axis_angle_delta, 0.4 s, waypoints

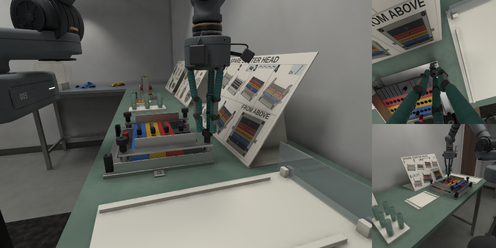R 526 -17 100, 1 -1 -100, 42 -91 1, 23. Base. Camera 373 -453 248, 21 93 -30, 97 -23 -2

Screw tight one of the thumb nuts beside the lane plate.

position: -0.2 -0.1 0.4; rotation: 0.03 0.04 -1.00 4.1; gripper: 3.8
base: 0.0 0.0 0.0
